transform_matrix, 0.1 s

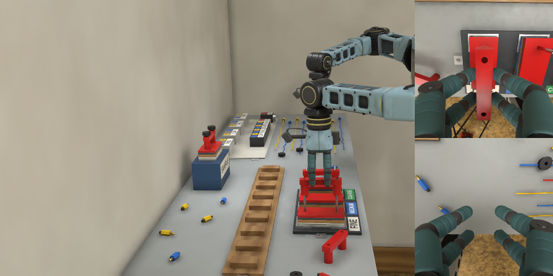R 392 -269 131, 0 0 -100, 1 -100 0, 27, tips 19 -22 131, 19 22 131, -19 22 131, -19 -21 132. L 395 320 128, 0 0 -100, 0 -100 0, 14, tips 19 15 131, 19 -15 130, -19 -15 131, -19 15 131. Base. Camera 393 1740 596, 19 -95 -24, -98 -18 -6
right matrix: 1.000 0.007 0.001 0.392 0.007 -1.000 0.000 -0.269 0.001 0.000 -1.000 0.131; gripper: 0.027; thumb: 0.019 -0.022 0.131; index: 0.019 0.022 0.131; middle: -0.019 0.022 0.131; ring: -0.019 -0.021 0.132
left matrix: 1.000 -0.004 0.000 0.395 -0.004 -1.000 -0.004 0.320 0.000 0.004 -1.000 0.128; gripper: 0.014; thumb: 0.019 0.015 0.131; index: 0.019 -0.015 0.130; middle: -0.019 -0.015 0.131; ring: -0.019 0.015 0.131
base: 0.000 0.000 0.000

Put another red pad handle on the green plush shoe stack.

right thumb: 0.019 -0.021 0.131; index: 0.019 0.021 0.131; middle: -0.019 0.021 0.131; ring: -0.019 -0.022 0.131
left matrix: 1.000 -0.004 0.001 0.396 -0.004 -1.000 -0.005 0.320 0.001 0.005 -1.000 0.123; gripper: 0.000; thumb: 0.019 0.002 0.126; index: 0.019 0.010 0.117; middle: -0.019 0.010 0.118; ring: -0.019 -0.011 0.117
